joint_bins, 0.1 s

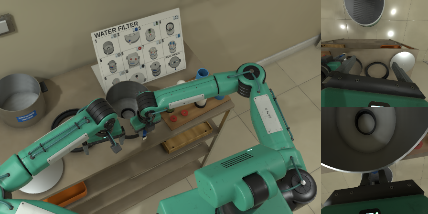R joints 93 12 -104 96 -89 77 -106, 536 39 97, 1 0 -100, 16 -99 1, 21. L joints 99 55 -85 126 102 -97 72, 448 225 257, 0 0 -100, 0 100 0, 110. Torso joints 638. Base. Camera -99 349 1374, 48 -27 -84, -36 -93 10

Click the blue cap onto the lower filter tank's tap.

128 128 128 128 128 128 128 2 128 128 128 128 128 128 128 255 128 128 128 128
